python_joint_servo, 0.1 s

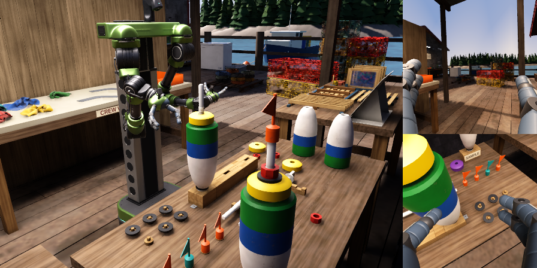R joints 35 15 132 50 -96 89, 563 -434 344, 74 -32 -59, -41 -91 -2, 79, tips 0 -49 145, 12 48 147, -12 48 146. L joints 0 -42 135 -102 -74 160, 178 440 312, -39 84 38, 88 46 -12, 126, tips 0 75 145, 12 -74 147, -12 -74 147. Torso joints 518. Base. Camera 1413 -1288 726, -58 74 -34, 79 62 -1
right.servo_j([0.619, 0.269, 2.298, 0.872, -1.678, 1.549])
right.gripper.move(0.079)
right.move_thumb(0.000, -0.049, 0.145)
right.move_index(0.012, 0.048, 0.147)
right.move_middle(-0.012, 0.048, 0.146)
left.servo_j([-0.001, -0.727, 2.351, -1.780, -1.293, 2.795])
left.gripper.move(0.126)
left.move_thumb(0.000, 0.075, 0.145)
left.move_index(0.012, -0.074, 0.147)
left.move_middle(-0.012, -0.074, 0.147)
torso.move(0.518)
base.move(0.000, 0.000, 0.000)

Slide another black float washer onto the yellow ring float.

right.servo_j([0.642, 0.198, 2.178, 0.752, -1.521, 1.466])
right.gripper.move(0.071)
right.move_thumb(0.000, -0.044, 0.145)
right.move_index(0.012, 0.043, 0.147)
right.move_middle(-0.012, 0.044, 0.146)
